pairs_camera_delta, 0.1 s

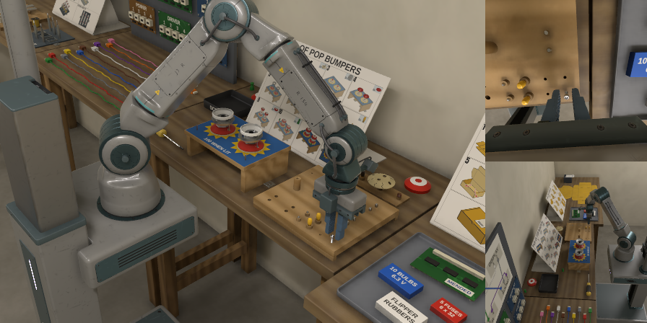R 207 156 1248, -1 85 53, 65 41 -64, 19. Base. Camera 821, 1 -85 -53

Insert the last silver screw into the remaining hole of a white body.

position x=+0 y=+2 z=+2 | base forward=+0 left=+0 turn_left=+0.0
